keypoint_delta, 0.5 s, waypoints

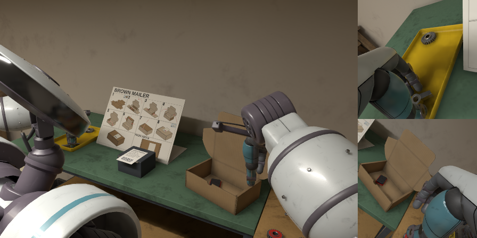R 207 385 666, 4 99 13, 34 -14 93, 36, tips 21 30 153, 30 86 155, 6 86 155. L -496 606 1283, 1 100 1, 36 1 -93, 28, tips 21 -34 153, 30 -82 155, 6 -82 155. Base. Camera 1470, 1 34 94, 100 -3 0

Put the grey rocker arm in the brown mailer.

R500500501498501496501499504t500500500i500500500m500500500 L501505500488500524507500476t500494500i500512500m500510500 B500500500
